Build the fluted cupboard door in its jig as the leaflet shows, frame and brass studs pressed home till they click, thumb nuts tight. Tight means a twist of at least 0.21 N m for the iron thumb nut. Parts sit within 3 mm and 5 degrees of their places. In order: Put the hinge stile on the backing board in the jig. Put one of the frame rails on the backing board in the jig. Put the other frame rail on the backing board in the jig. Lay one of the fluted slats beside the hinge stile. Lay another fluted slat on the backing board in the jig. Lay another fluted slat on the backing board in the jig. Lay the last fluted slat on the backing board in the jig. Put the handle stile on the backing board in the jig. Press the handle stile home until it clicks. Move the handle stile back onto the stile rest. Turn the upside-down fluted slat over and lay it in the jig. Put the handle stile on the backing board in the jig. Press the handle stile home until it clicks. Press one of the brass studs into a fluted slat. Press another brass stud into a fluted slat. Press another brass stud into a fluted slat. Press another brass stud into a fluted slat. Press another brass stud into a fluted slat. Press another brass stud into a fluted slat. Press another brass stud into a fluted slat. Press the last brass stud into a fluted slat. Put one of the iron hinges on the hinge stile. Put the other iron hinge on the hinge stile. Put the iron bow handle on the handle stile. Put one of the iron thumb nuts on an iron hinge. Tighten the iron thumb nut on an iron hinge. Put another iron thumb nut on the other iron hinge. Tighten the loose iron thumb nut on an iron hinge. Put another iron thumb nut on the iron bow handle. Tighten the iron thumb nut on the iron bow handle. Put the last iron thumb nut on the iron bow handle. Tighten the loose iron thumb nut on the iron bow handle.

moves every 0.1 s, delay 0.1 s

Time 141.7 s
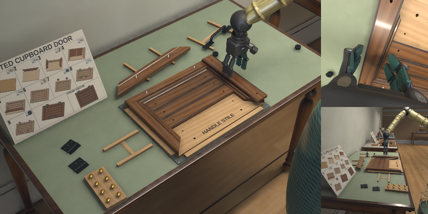C545 R579818631500600500422500437068e673686624

R500501500
R501508500
R501514499
R500518498
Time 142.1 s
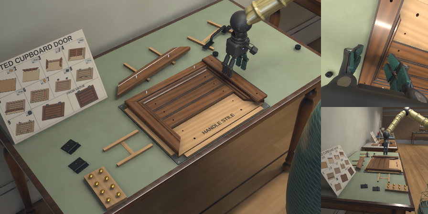C545 R579820631500600500422500437068e672687625

R500518499
R500513499e496507504
R500508499500500500476
hold
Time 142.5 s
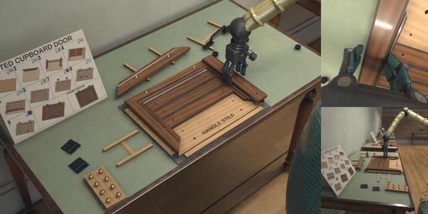C545 R579827630500600500422500437068e669690626

hold
hold
R500498500
R499488499500499501500
